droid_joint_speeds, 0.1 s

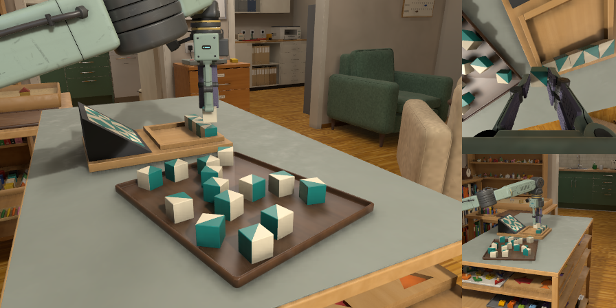R joints 18 106 -84 79 -76 99 -97, 759 222 117, 0 0 -100, 36 93 0, 31. Torso joints 578. Base. Camera 472 -538 272, 38 86 -33, 91 -41 -2

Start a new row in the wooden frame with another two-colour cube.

[-0.58, 0.01, -0.08, -0.31, -0.07, 0.03, -0.23, 0.77, 0.000, 0.000, 0.000, 0.00]
